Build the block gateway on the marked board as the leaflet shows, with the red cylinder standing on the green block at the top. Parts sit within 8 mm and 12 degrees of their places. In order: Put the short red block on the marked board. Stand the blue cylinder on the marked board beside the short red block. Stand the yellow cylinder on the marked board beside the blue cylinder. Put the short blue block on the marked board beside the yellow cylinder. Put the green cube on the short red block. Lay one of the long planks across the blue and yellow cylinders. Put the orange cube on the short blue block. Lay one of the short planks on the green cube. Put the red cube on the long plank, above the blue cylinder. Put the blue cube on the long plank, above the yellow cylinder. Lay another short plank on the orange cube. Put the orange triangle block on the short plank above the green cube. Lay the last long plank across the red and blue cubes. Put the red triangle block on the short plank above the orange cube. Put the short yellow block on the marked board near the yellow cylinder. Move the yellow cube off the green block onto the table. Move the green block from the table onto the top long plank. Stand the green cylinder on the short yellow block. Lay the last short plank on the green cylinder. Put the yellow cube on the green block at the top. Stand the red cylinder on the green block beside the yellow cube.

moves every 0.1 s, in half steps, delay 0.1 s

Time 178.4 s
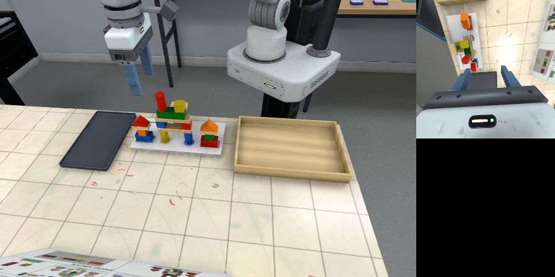C545 R462576369500600500486500401070e517492441

done
